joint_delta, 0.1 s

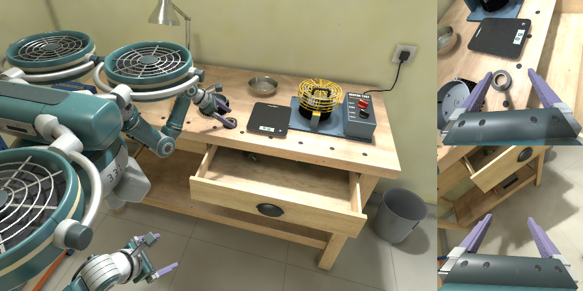R joints 15 50 -23 134 -105 73 4, 274 -73 188, 18 67 -72, 78 -54 -32, 80. L joints 17 18 58 121 15 -103 148, 298 518 227, 60 39 -70, 40 -90 -16, 80. Torso joints 529. Camera 526 -406 905, -22 72 -66, 96 29 0

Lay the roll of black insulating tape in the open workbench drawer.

R503500500501501503502500 L539575547439527417517500 T499
